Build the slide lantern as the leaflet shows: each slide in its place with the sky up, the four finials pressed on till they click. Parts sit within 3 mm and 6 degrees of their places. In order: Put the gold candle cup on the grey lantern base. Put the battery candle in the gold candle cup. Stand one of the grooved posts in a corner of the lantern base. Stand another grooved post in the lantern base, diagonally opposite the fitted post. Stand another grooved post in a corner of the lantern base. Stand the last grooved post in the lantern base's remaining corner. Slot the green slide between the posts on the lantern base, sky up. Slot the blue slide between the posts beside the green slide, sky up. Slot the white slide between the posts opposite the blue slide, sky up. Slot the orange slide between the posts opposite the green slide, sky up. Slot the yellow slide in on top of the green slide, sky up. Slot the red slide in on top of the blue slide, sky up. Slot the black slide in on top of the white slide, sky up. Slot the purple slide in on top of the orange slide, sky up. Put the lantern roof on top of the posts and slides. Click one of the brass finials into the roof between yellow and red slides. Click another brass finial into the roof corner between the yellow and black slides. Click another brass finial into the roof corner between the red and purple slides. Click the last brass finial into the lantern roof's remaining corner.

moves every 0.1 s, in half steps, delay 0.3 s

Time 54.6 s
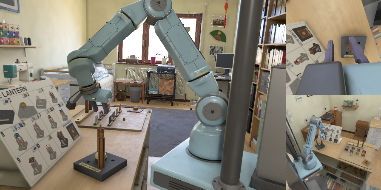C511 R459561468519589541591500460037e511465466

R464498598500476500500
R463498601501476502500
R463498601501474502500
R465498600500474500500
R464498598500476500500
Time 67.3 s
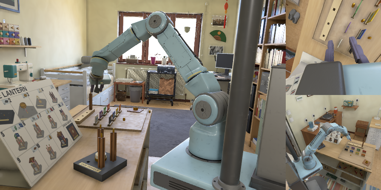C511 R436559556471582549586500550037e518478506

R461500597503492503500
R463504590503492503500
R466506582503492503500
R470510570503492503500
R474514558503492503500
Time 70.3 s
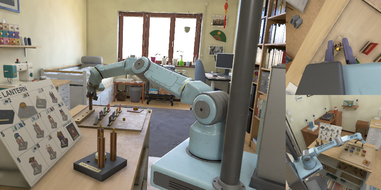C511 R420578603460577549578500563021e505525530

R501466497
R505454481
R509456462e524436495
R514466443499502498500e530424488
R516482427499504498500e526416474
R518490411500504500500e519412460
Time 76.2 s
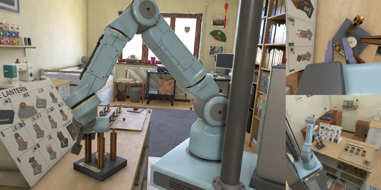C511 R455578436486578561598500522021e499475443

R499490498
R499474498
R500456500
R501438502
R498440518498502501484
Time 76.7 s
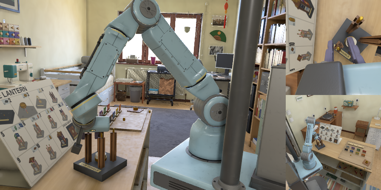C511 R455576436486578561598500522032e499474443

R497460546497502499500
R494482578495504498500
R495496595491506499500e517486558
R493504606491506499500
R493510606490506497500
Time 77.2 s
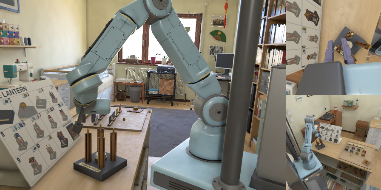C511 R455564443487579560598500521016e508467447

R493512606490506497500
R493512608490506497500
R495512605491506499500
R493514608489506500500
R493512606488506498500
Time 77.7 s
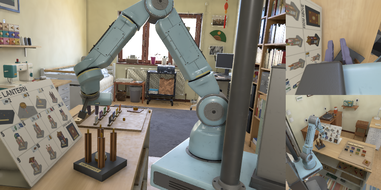C511 R453565472492584553599500515016e512464462

R493512606490506497500e502514564
R493512608491506499500e502518566
R493514606491506499500e502520564
R493512606489506500500
R493514608489506500500
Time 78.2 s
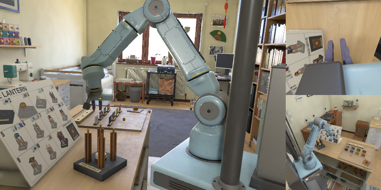C511 R451569501496589545600500509016e513467478

R495512605491506499500
R492512604491506499500
R491512607489506500500
R493512606490506502500
R493512606492506501500e503552568
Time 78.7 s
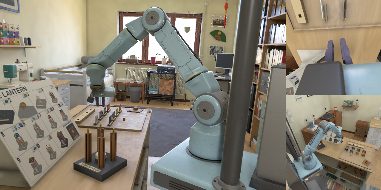C511 R450572531499593537600500504016e514474495

R493514606491506499500
R492514604489506500500
R490512605490506502500
R492512600492506501500
R494516593492504501500
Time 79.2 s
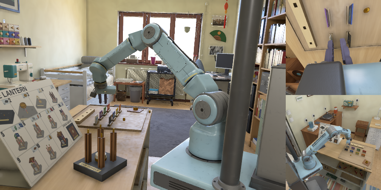C511 R448576563501596526600500497016e514491517

R493516585492504501500
R494518571494506500500
R494518561494506500500
R494520545494504502500
R497522529494504502500
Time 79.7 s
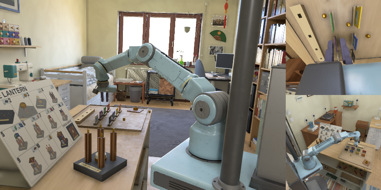C511 R447580585502598519600500493016e510508526

R500518515
hold
R501500502500500500500
hold
hold
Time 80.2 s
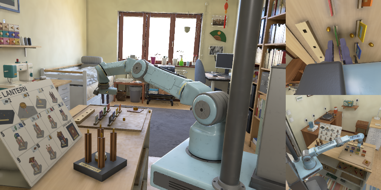C511 R446585594501599514599500489016e504527530

hold
R502512499
R504524499
R504528500
R503524501
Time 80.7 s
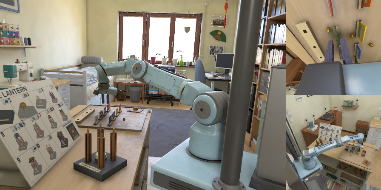C511 R446585594501599514599500489016e504528530

R502518499
R504510499
hold
R502502499
hold
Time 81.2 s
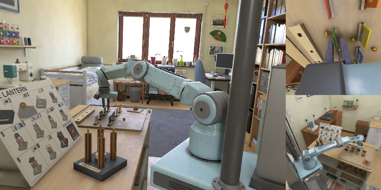C511 R447592594501599514599500489016e505529531

R500500500500500500484
hold
hold
hold
hold
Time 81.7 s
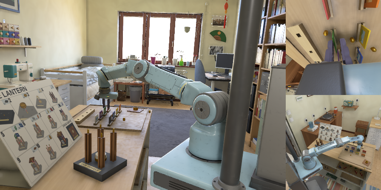C511 R448592594501599514599500489013e506528532

hold
hold
hold
R500482500
R500462500
R503438490500502500500
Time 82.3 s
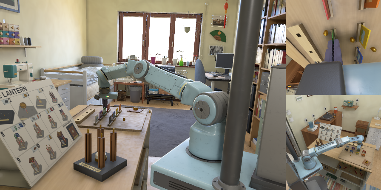C511 R448592594501599514599500489002e506528531

R502424478500504500500
R506424455500506500500e526414485
R508432434500508500500
R512448416500508500500
R513462402499508498500
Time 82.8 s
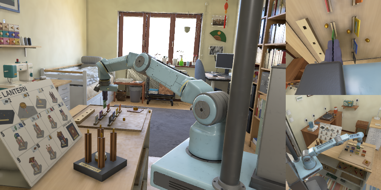C511 R448576589502599514599500487002e509514529

R512474394497508499500
R512482394498508501500
R514488393500508500500
R514488393499508498500e520442453
R514486393499510498500e516448455
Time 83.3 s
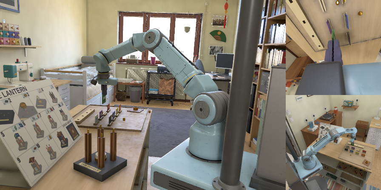C511 R450566566502599514598501480002e516492520

R512486394500510500500
R512486390498508501500
R513488392497508499500
R511488392499508498500
R512488394500508500500
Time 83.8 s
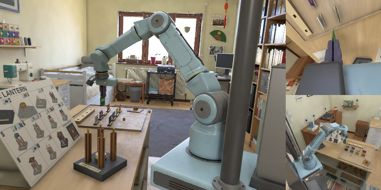C511 R454562536503599514596501471002e521476506

R513486392500508500500
R513486392500508500500e511474452
R512488394499508498500
R512488394497508499500
R512488394498508501500
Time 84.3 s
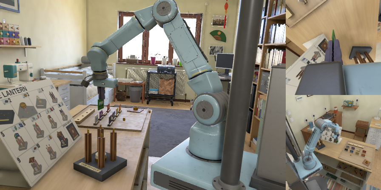C511 R457559506505599514593501464002e523466490

R513488392500508500500
R512486394500508500500
R512488394500508500500
R514490393500510500500
R512492394498510501500
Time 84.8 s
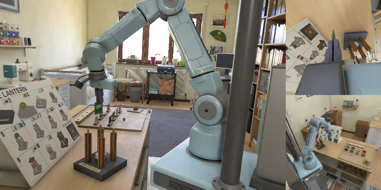C511 R460556477506599513590500457002e525460477

R509498404498508501500e492500473
R509504419499508498500
R506512446499506498500
R503514471500504500500
R501512487
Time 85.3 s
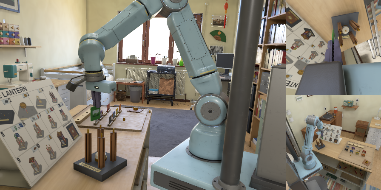C511 R463554449507599512586501449002e525458466

R500506496
hold
R500500500
hold
hold
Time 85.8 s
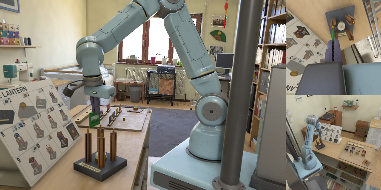C511 R463556443507599512585500447002e521459464

R502510499500502500500
R502518499
R500520500
R498516501499502503500
R500514500
R500514500500500500500
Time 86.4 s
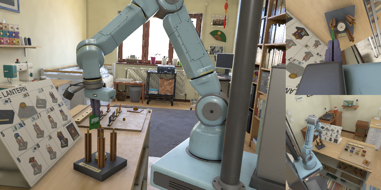C511 R463559443508599512584500446002e520460464

hold
hold
R500500500
hold
R500504500
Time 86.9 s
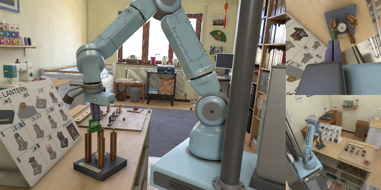C511 R463562443507599512584501446002e518461464

R500516500
R500534500
R500552500
R500564500
R500564500e458528504
R500560500e461528505
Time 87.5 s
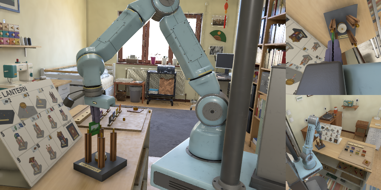C511 R463566443507599512584500446002e516462464

R500550500e468524500
R500540500e473520498
R500528500
R500518500
R500510500
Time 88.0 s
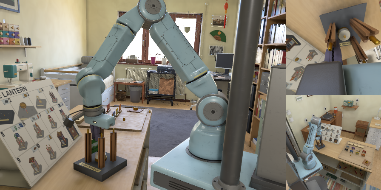C511 R463582443507599512584500446002e505469464

hold
hold
hold
R500498500500500500510
R500498500500500500507
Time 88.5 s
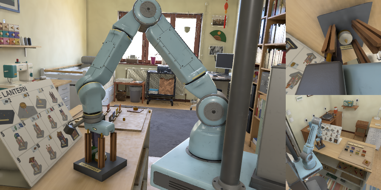C511 R463587443507599512584500446002e502472464

R500500500
hold
R500492500
R498476501
R498454501
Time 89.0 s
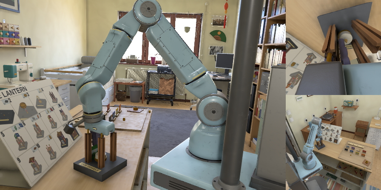C511 R463587443507599512584500446013e502472464

R500432500
R501414502500500500503
R501404504e562462503
R499408520e561466508
R499420546502496499500e556472512
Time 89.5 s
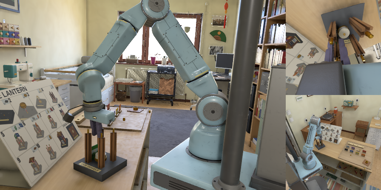C511 R463575443507599512584501446013e509467464

R499446574502494499500e545480521
R498476593500492500500
R498498604499490498500
R499512606501490497500
R498522604502490499500
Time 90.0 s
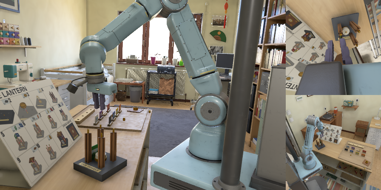C511 R463555455506599512586501448016e524458467

R498524602502490499500
R498524602502490499500
R498524602502490499500
R500524603502490499500e497520551
R499524601503490501500e496522555
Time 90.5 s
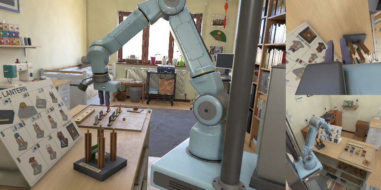C511 R463559483506599513590500457016e526459477

R498524602503490501500
R497524600502490499500
R499526601502490499500
R499524601502490499500
R498524604502490499500
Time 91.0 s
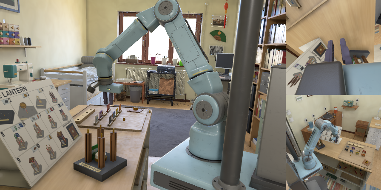C511 R463566511505599515594500466016e525465491

R498524602502490499500
R498524602503490501500e500540558
R499524601503490501500
R499526600500492500500
R497528600500490500500
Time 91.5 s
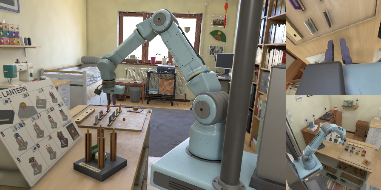C511 R463572540504598517597500476016e523474505

R499530589503490501500
R500532575503490501500
R497530551502490499500
R497526531502494499500
R500518515503496501500
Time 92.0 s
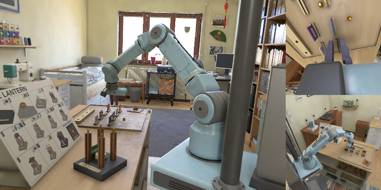C511 R463580566503598518599500485016e523487520

hold
hold
hold
hold
R501512497
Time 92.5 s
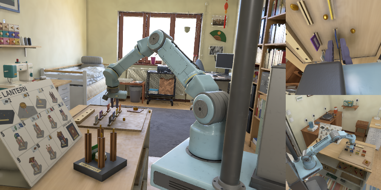C511 R463585572502598519599500490016e522493525

R503524497
R502528499497500499500e500516511
R502524499e500516511
R504516500500500500500e500508506
R504510499
R502504499
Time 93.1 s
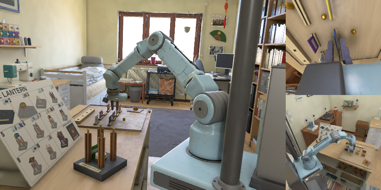C511 R463589572502598519599500490016e521495526

hold
hold
R500500500500500500484
hold
hold
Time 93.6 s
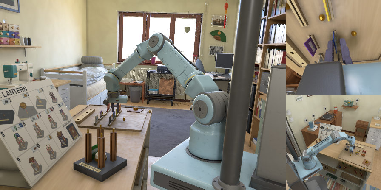C511 R464592571502598519599500490016e521496527

hold
hold
hold
hold
hold
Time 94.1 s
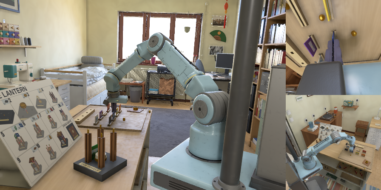C511 R464592572502598519599500490002e521496527

R500484500
R502466499500498500500
R502458493500492500500
R499462487500482500500
R500466478500472500500
R502470473500466500500
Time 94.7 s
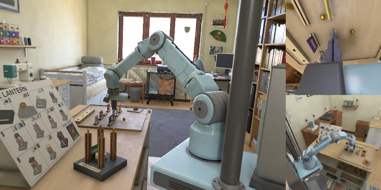C511 R464587571502598519600500491002e522494526

R502476467500462500500
R503480464500462500500
R504482462500462500500e527478493
R502484461500462500500e526482496
R502486461500462500500
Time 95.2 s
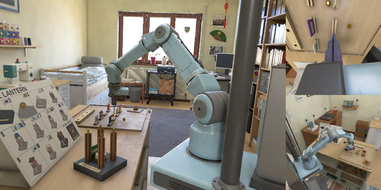C511 R464579564496598519598500520002e527486522

R501488459500462500500
R503488460500462500500
R503490460500462500500
R503490458498462501500
R503490458497462499500
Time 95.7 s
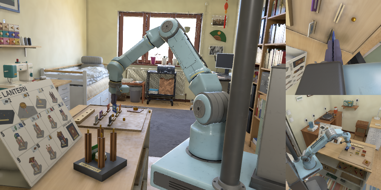C511 R465574552489598516582500557002e535480519

R503492458499462498500
R503492458500462500500
R505492457500462500500
R505492457500462500500e520494503
R503492458500462500500
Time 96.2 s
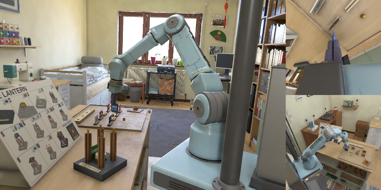C511 R465572542485598511560500580002e538477518

R503492460500462500500
R505492457500462500500
R505492457498462501500
R505492457498460501500
R503492458500462500500
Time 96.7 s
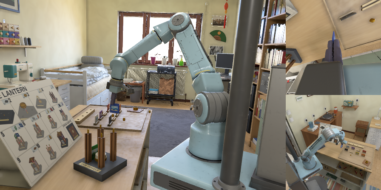C511 R466570530482598506527499596002e543475518

R503492458500462500500
R503492458500462500500
R505494457499462498500e508504510
R505492457499462498500
R505492459500462500500
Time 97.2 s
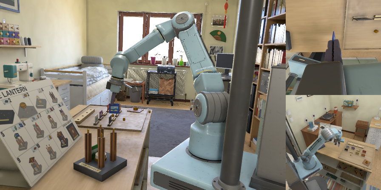C511 R467567519481598499490500600002e546474518

R505492457498462501500
R505492457498464501500
R505492459500462500500
R505492457500462500500
R503492458500462500500
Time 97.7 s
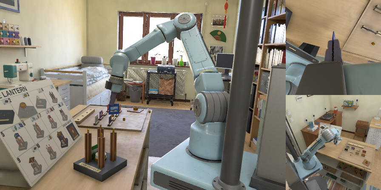C511 R468565507483598491456500590002e548475519

R505492457500462500500e495510509
R505492459499462498500
R505492459499462498500
R505492457500462500500
R505492459500462500500
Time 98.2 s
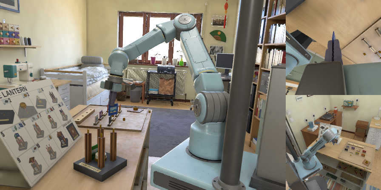C511 R469563495487598486427499568002e547476520

R506492461498462501500
R505492459498462501500
R505490457500462500500
R505492457500464500500
R505492459499464498500
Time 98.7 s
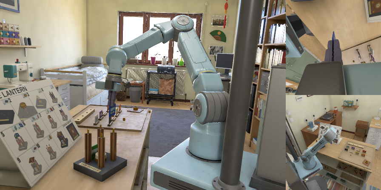C511 R471560484492598482407499537002e544477521

R505492459499462498500e477510501
R503492460500462500500e477510501
R506492461500462500500e477506496
R505490459500462500500e476504493
R505490459500462500500e473506491
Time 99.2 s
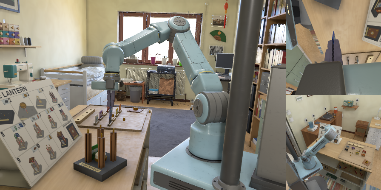C511 R472558471500598481400500498002e538479520

R505492459500462500500
R505492459500462500500
R505494459499462498500
R505494459499462498500
R505494459500462500500
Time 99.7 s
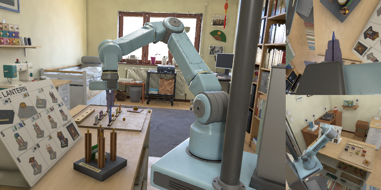C511 R473556461506598482406499466002e532480518

R505496459500462500500
R505498459500462500500
R503500460500462500500
R506502461500462500500
R503508469500470500500e468514489
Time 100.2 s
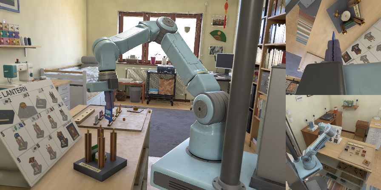C511 R474554450512598486424500435002e524480514

R503512480498478501500e474516493
R502510488497488499500
R500504496500496500500
hold
R500500500
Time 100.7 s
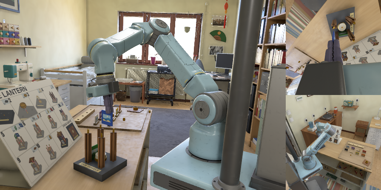C511 R475556442516598489446499416002e515483510

hold
hold
R499508498
R499518498
R499520498
R500516500500502500500
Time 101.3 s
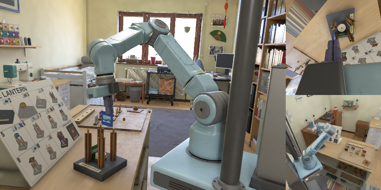C511 R475557442516598490446500416002e514483509

R500514500
R500512500
R500508500
hold
hold
